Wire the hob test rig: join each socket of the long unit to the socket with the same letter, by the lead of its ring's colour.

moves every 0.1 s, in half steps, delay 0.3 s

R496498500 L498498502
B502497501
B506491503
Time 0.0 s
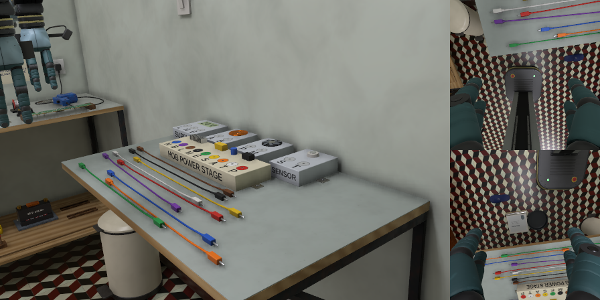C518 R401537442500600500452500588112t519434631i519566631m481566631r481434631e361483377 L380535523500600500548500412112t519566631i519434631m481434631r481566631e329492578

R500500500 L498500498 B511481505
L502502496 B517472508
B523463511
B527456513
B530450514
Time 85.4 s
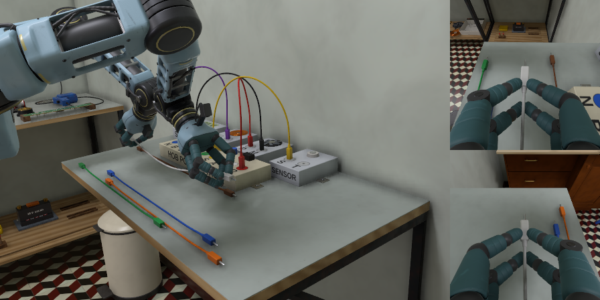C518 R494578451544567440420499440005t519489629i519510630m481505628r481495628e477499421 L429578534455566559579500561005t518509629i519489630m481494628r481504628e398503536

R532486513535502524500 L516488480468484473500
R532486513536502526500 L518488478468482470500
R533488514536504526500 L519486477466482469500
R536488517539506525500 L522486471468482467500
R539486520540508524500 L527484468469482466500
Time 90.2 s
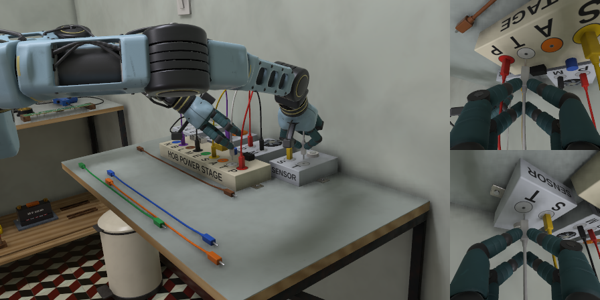C518 R542574497525573564408497539005t519489629i519510630m481505628r481495628e482515403 L499573502573568506488503599005t518509630i519489630m481494628r481504628e397514539

R494510500 L497512500499500504500
R494514500 L496514502
R497514500 L497512500
R497508500 L497508500
hold
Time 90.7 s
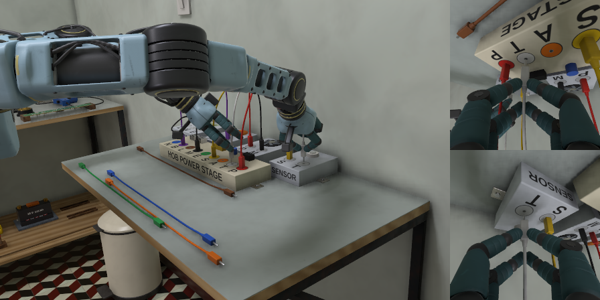C518 R541577497527572564408499540005t519489629i519510630m481505628r481495628e482516402 L500575502569572506488503599005t518509630i519489630m481494628r481504628e398514537

L497506500
hold
hold
hold
L499500501
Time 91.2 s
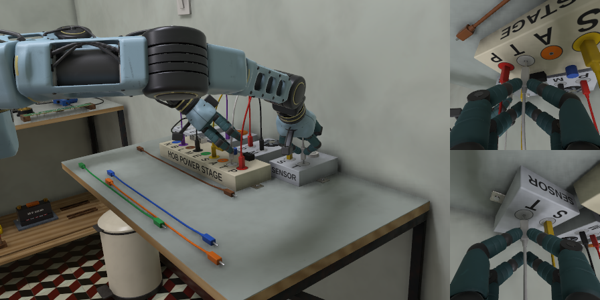C518 R541578496527572564408499540005t519489629i519510630m481505628r481495628e482516403 L499576502569572506488503599004t518509629i519489630m481494628r481504628e398515537

L499494501497500500500
L500494503496500499500
L499498501494500497500
L497504500i500544460
L496508502
Rt499527483i500458463 L497508500
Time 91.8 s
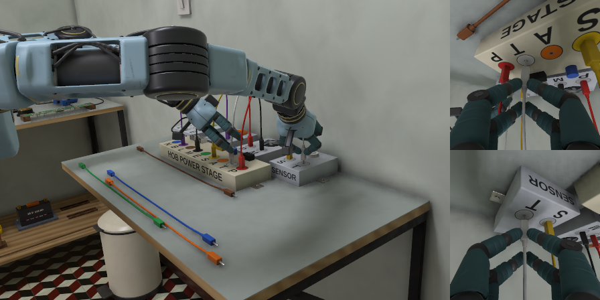C518 R541578497527572564408499540004t519489629i519510630m481505628r481495628e482516403 L500576502568573505488504599005t518510630i519489630m481494628r481504628e398515538

hold
hold
hold
L497500500
R497500500 L497502500
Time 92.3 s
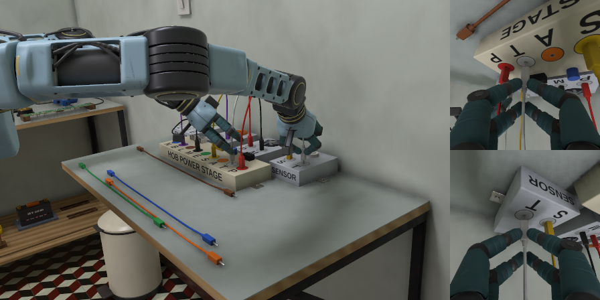C518 R541578497527572564408499540005t519489629i519510630m481505628r481495628e482516403 L500577503569572504488506599005t518510630i519489630m481494628r481504628e398516538

R497504500499498501500 L496504499501500499500
R499510501497498503500 L496510499503500497500
R500518503 L499516499
R500524503 L501522501
R503526503 L503526503
R503528503 L504528504
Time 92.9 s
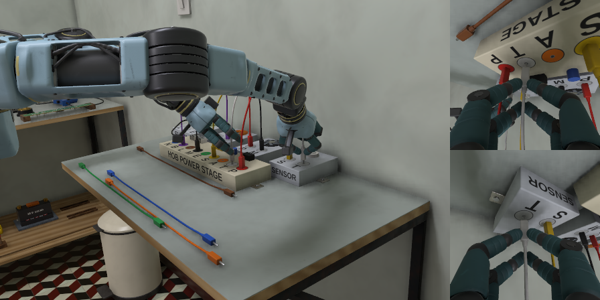C518 R541579497525573564408498539005t518489629i519510630m481505628r481495628e482517404 L499578502570571505488505599005t518510630i519489630m481494628r481504628e398517538

hold
hold
Lt501470480i500543464
hold
hold
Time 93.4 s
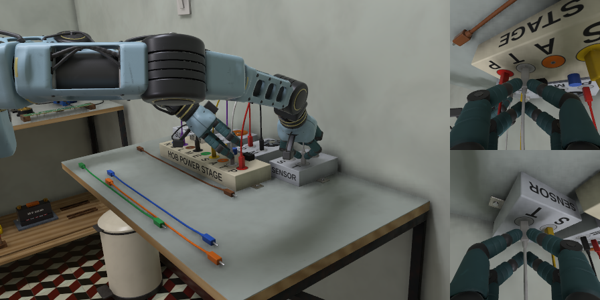C518 R541581497525573563408498539004t518489629i519510629m481505628r481495628e482519406 L499580502570571505488505599004t518510629i519489630m481494628r481504628e398518537

R503514503t501518491i499471482m500475483r500525483 L504514501t501481490i500530482m500525483r500475483
R503512503t500503499i500495498m500495498r500505498 L504510501t500497499i500506498m500505498r500495498
R501508501t500498500i500502500m500502500r500498500 L504506501t500502500i500498500m500498500r500502500e503496497
R500506500t500499500i500501500m500501500r500499500 L500502500t500501500i500499500m500499500r500501500
R492500482t500498500i500502500m500502500r500498500 L481498496t500502500i500498500m500498500r500502500e489502515
R480486460t500496500i500503500m500505500r500495500 L454486493t500504500i500497500m500496500r500505500e476508532
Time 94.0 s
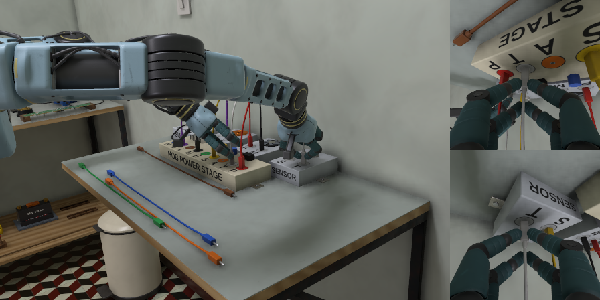C518 R541581497525573563408498539007t518488629i519511630m481506629r481494629e482519406 L499580502570571505488505599007t518510630i519488630m481493629r481505629e398518537

R468466437t500495501i500505500m500509501r500491501 L429468491t501508501i500494500m500492501r500510501e461514548
R462448426499496499500t500495502i500505501m500510502r500490502 L418448489501504501500i500495500m500491502r500511502e452502554
R463440428492486500500m500509502r500492502 L419440490503516508500m500492502r500509502e456480550
R467442436486472503500t500498501r500495501 L427442490505528515500
R471452446480464504500t500499500 L440452491505536521500r500503501
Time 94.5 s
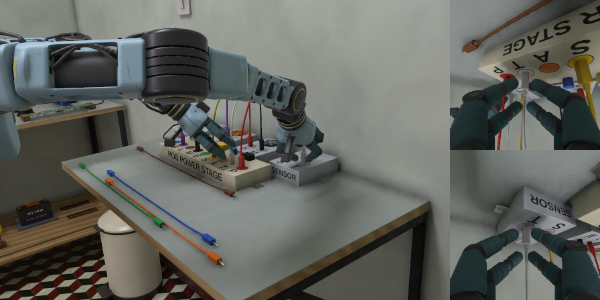C518 R538578489525573563408498539019t518483630i519518630m481514630r481486630e481515394 L491576501570571504489505599021t518518630i519482631m481486630r481514630e393519544

R473464453480460504500t501500500i500499500m500499500r500500501 L446464491508540524500m500499500r500501500
R468476449479458502500t500505499i500492498m500492498r500507499 L443478491508542524500t500495498i500509497m500509497r500491497
R460486438480458501500t500502500i500498500m500497500r500502500 L435486491509544525500t500497500i500503500m500502500r500498500
R446494423482458499500t500506498i500490497m500490497r500509497 L423496494509542525500t500493498i500512496m500512496r500488496
R434500409484458499500t500499501i500502501m500502501r500498501 L414502496509542525500t500500501i500498501m500498501r500503501
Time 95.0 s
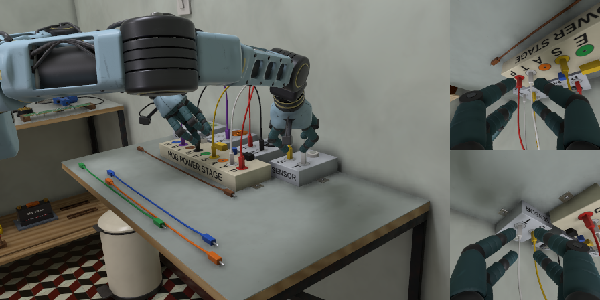C518 R533570477512580559402500520022t519481631i519519631m481519631r481482631e480512386 L479568499561579494509501600023t519520631i519480631m481481631r481519631e387513550

R424506399486458498500 L407508498511542524500t500495498i500508497m500509497r500491497e467486521
R417508393486458498500 L404510501512542522500t500503501i500495502m500494502r500506502
R414510390486458498500t500499500 L401514504512542522500t500503501
R414510390487458499500i500501500r500499500 L403516505512540522500
R414512390489460498500 L403518505515540522500
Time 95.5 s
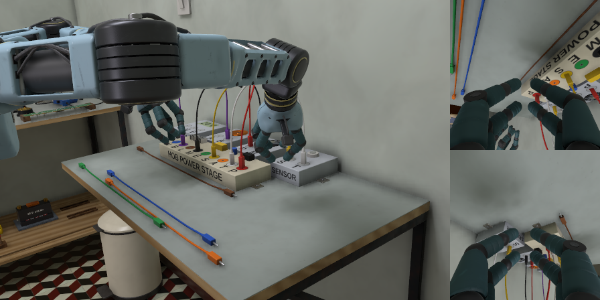C518 R519570457496587549401503487017t518483631i519516631m481516631r481484631e474513371 L460568498541590484541497591009t519513629i519489629m481490629r481510629e379508555

R413514391489460498500 L405520505515538522500
R411518390489462498500 L405522505515538522500
R413522391489462498500 L405524505515536522500
R414526396487464499500 L408530508515536522500
R420534404486466498500e429522453 L415540506515532522500
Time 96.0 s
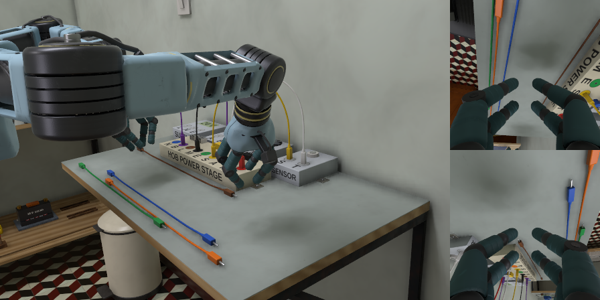C518 R501573434486591540408504460018t518483631i519517631m481517631r481483631e460517353 L440572499523596485565497576018t519517631i519484631m481483631r481517631e372507559

R441548429486474498500e451520471 L438556505515524519500
R463562457487482499500 L463566501513514515500
R481562482490490499500 L483564501509506511500
R491552495493496499500 L494552500506502505500
R496530499 L496532502
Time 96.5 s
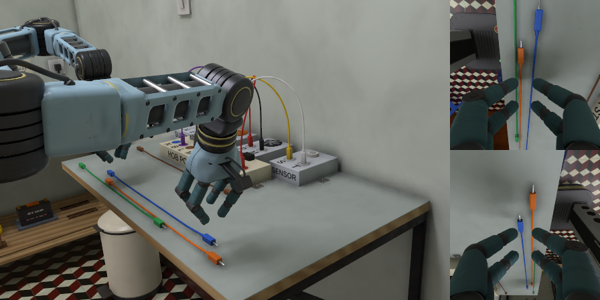C518 R488580417481594529418502442018t518483631i519517631m481517631r481483631e448520344 L425580500508599491579499561018t519517631i519484631m481483631r481517631e370508560

R496512499497500497500
hold
hold
hold
hold
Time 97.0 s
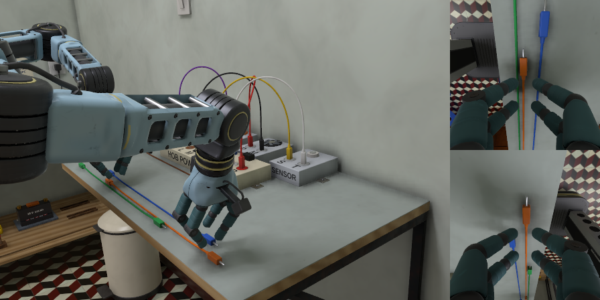C518 R486588415481595524420500440018t518483631i519517631m481517631r481483631e448521344 L423589500504600495580500560018t519517631i519484631m481483631r481517631e374512559

hold
L497514500
L496530502t500496500i500504500m500504500r500496500
L496534502
L497528503500500500500e506510497
L500516503t500500501i500501500m500501500r500499500e506502497
L502508504t500501500m500501500r500499500
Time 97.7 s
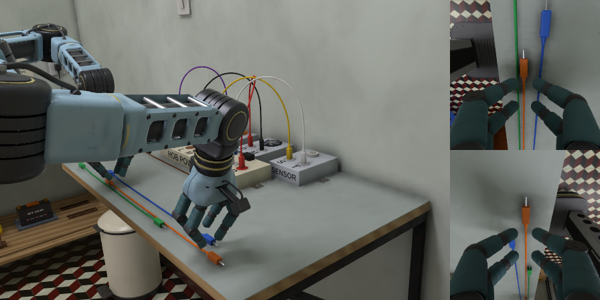C518 R486588415482595524420500440018t518483631i519517631m481517631r481483631e448521344 L423591500504600494580500560017t519517631i519484631m481483631r481516631e374513559

L506502505i500499500m500499500r500501500
L509500508t500502500i500498500m500498500r500502500
L507498507t500502500i500497500m500496500r500504500
L503496506t500502500
L499492501i500499500
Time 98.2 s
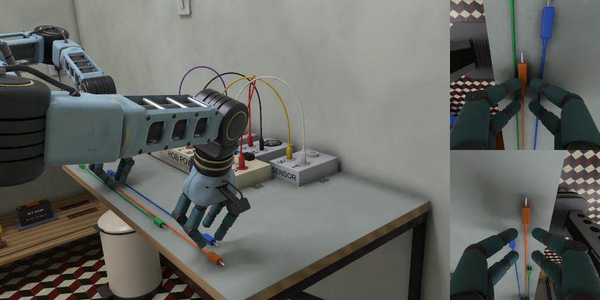C518 R486588415482595524420500440018t518483631i519517631m481517631r481483631e448521344 L424594500504600495580500560013t519515631i519486631m481487631r481513631e375514558

L494490497
hold
Li500501500
L497498500
hold
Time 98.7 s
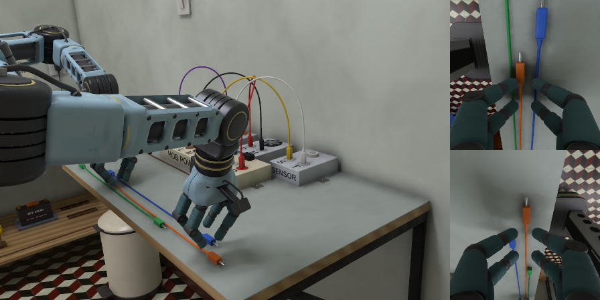C518 R486588415482595524420500440018t518483631i519517631m481517631r481483631e448521344 L425593501504600494580500560019t519517631i519482631m481483631r481517631e374513558

hold
L494504500t500496500i500504500m500504500r500496500
L493510499
L494510500t500498500i500501500m500502500r500498500
L499506501i500501500
L502500504t500502500i500499500m500499500r500501500
L503498506t500502500i500498500m500498500r500502500
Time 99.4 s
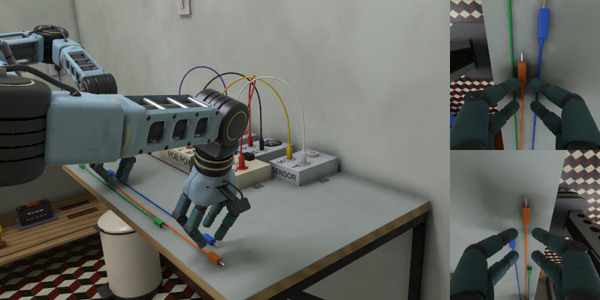C518 R486588415482595524420500440018t518483631i519517631m481517631r481483631e448521344 L424594501504600495580500560013t519514631i519485631m481485631r481515631e374514558

L503496506t500503500i500497500m500498500r500503500
Lm500498500
L497492500
L494490497
hold
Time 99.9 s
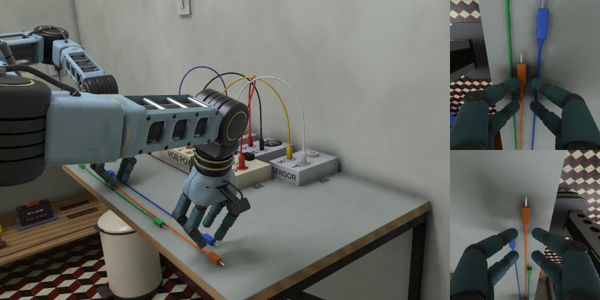C518 R486588415482595524420500440018t518483631i519517631m481517631r481483631e448521344 L425594502504600494580500560017t519516631i519483631m481484631r481516631e374514558

hold
L496498499
hold
hold
hold
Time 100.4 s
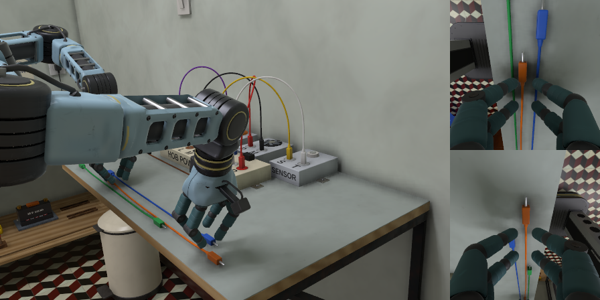C518 R486588415482595524420500440018t518483631i519517631m481517631r481483631e448521344 L424593501504600494580500560019t519517631i519483631m481483631r481517631e374513559

R496512499 L497502500
R496526499t500505500i500495500m500495500r500505500 L497506497500502500500t500496500i500504500m500504500r500496500
R496532499503500500500 L497510497
R496530499t500501499i500498499m500498499r500502499 L497512497t500496500i500504500m500504500r500496500
R496522499t500501499i500498499m500498499r500502499 L497514500t500499500i500501500m500501500r500499500
R496516499t500501500m500498500r500502500 L499514501i500501500m500501500r500499500
Ri500498500m500498500r500502500 L500512503t500499500i500501500m500501500r500499500
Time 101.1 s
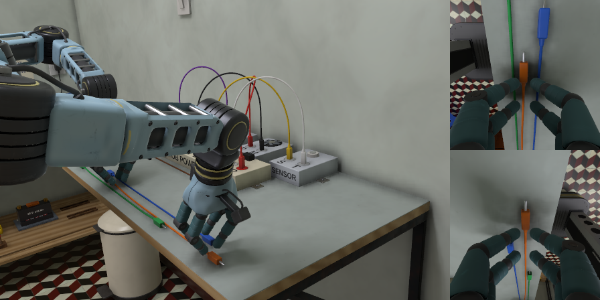C518 R486592415481595525420500440011t518487631i519514631m481513631r481487631e448521344 L424594501504600495581500559012t519514631i519486631m481486631r481514631e374514558

hold
hold
Li500502500m500501500r500499500
Ri500499500
hold
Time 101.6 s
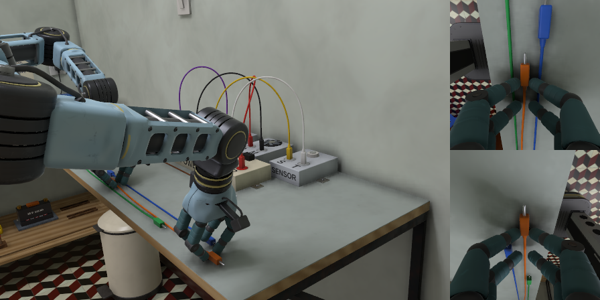C518 R486595415482595526420501440010t518487631i519513631m481512631r481488631e449521344 L424596501504600495581500559011t519513631i519486631m481488631r481513631e375515558

R499494504496500499500 L499494501503500500500
R496480510491500495500 L499480507507500504500
R494468519484500491500 L498468511514500508500
R491460527478500485500 L495460520520500513500t500499500m500501500r500499500
R490460537471500481500 L493460529528500517500
R490462548468500479500 L493464537529500522500
R489468556465500476500 L493468546531500523500
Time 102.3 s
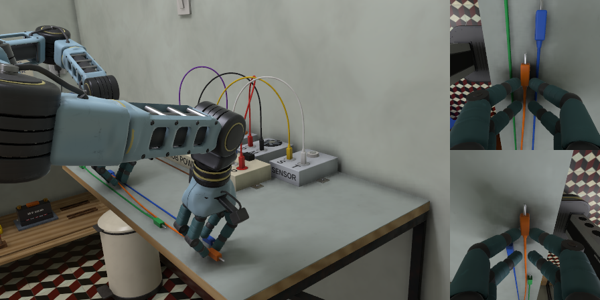C518 R486592416484596521420500440010t518487631i519513631m481512631r481488631e450521345 L424594502501600498581500559010t519513631i519487631m481488631r481512631e376513557

R488472563464500474500 L492472553531500523500
R487476564462500473500 L491476557530500520500
R487478567464498472500 L491480560530500520500e519478482
R488484568465498473500 L489484561529500522500e518476481
R488488568465500473500e571474638 L489486561529500522500e516480482
